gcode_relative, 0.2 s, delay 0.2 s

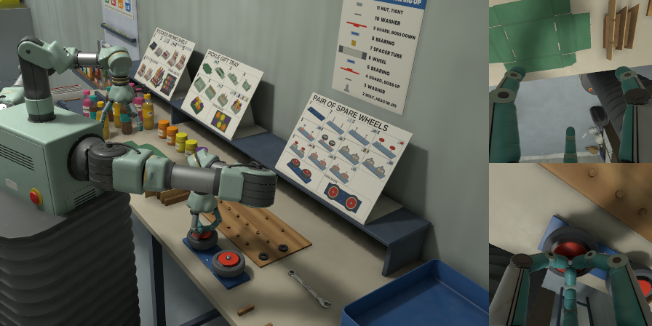R 317 -295 57, 0 0 -100, -37 -93 0, 8, tips 0 -12 132, 10 6 132, -10 6 132. L 478 192 249, 0 0 -100, 0 -100 0, 142, tips 0 82 147, 71 -41 147, -71 -41 147. Base. Camera -640 -1026 923, 76 46 -46, 54 -84 4

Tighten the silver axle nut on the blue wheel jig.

T1 G91 G1 X0.0 Y0.0 Z0.0 A0.0 B0.0 C-23.1 S0.0
T1 M100 (thumb) 0.0 1.0 -0.1
T1 M100 (middle) 1.0 -1.0 -0.1
